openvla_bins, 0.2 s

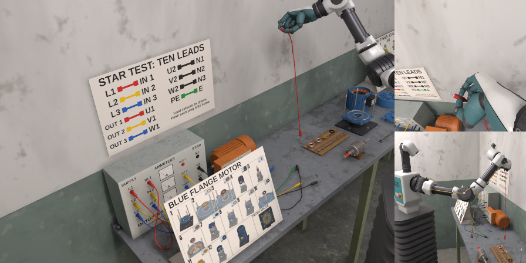R 329 -378 1375, -61 79 10, -49 -47 73, 0, tips 19 36 105, 19 56 108, 7 45 62, -10 43 55, -22 43 50. Base. Camera 1004, -9 -85 -52

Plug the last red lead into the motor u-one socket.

128 128 128 128 128 128 0 128 128 128 128 128 128 128 128 128 128 128 128 128 128 128 128 128 128
